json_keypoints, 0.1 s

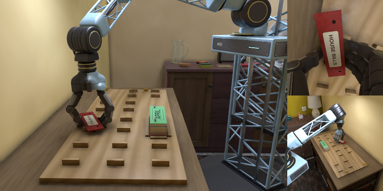R 846 80 41, -2 0 -100, -98 19 2, 59, tips 0 -43 176, 30 40 178, 0 39 178, -30 40 178. Base. Camera 1015 879 367, -40 -87 -28, -91 42 0
{"arm": {"points": [848.4, 80.6, 161.3, 884.2, 72.8, 40.4, 807.0, 88.0, 42.2], "thumb": [0.0, -42.8, 176.2], "index": [30.3, 39.7, 178.2], "middle": [0.0, 39.3, 178.0], "ring": [-30.3, 39.6, 178.1]}, "base": [0.0, 0.0, 0.000]}

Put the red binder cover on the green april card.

{"arm": {"points": [848.5, 80.7, 161.6, 882.4, 73.2, 40.8, 809.0, 87.6, 42.5], "thumb": [0.0, -39.4, 175.2], "index": [30.3, 37.8, 178.2], "middle": [0.0, 37.3, 178.0], "ring": [-30.3, 37.7, 178.0]}}
